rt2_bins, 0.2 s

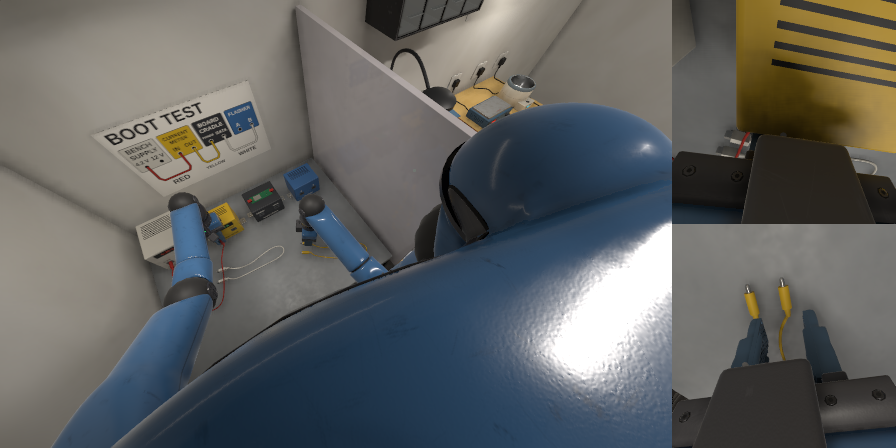R 425 -141 65, 9 13 -99, 84 -54 0, 35. L 615 143 51, -8 1 -100, 0 -100 -1, 11. Base. Camera 78 -35 839, 39 -26 -89, -56 -83 0

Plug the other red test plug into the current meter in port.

0 128 128 128 128 128 128 158 123 128 128 128 128 128 255 128 128 128
